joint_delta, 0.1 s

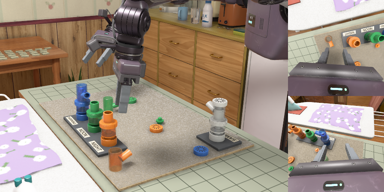R joints 87 43 -93 89 -32 -3 -90, 683 -68 1036, 58 54 -61, 68 -73 0, 58. L joints 113 40 -119 70 -75 16 -56, 620 322 1026, 14 1 -99, 8 -100 0, 42. Torso joints 746. Base. Camera 689 1191 1371, -14 -93 -35, -99 14 1

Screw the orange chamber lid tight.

R467462498522563448496500 L503462478483494506715500 B500500500
